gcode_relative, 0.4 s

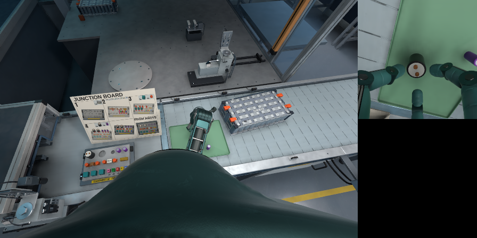R 472 -137 86, 0 0 -100, -99 11 0, 44, tips 0 -31 152, 26 15 152, -26 15 152. Base. Camera 96 -5 855, 50 -4 -87, -8 -100 0

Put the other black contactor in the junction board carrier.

G91 G1 X1.6 Y1.7 Z-29.6 A0.0 B-0.2 C2.5 S44.1
